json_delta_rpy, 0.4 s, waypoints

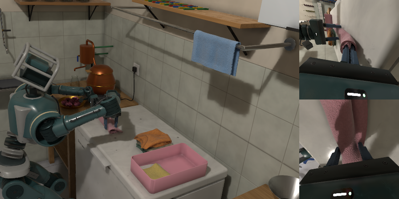R 457 -52 20, 0 1 -100, 100 -7 0, 55. L 460 126 30, 1 -92 -38, 14 38 -91, 3. Base. Camera -279 -1579 927, 51 77 -39, 85 -52 8

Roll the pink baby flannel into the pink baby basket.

{"right": {"position": {"x": -0.2, "y": 0.0, "z": 0.1}, "rotation": {"roll": -0.1, "pitch": 0.0, "yaw": 0.0}, "grip": 0.44}, "left": {"rotation": {"roll": 0.0, "pitch": -0.1, "yaw": 0.0}}, "base": {"forward": 0.0, "left": -0.2, "turn_left": 0.0}}
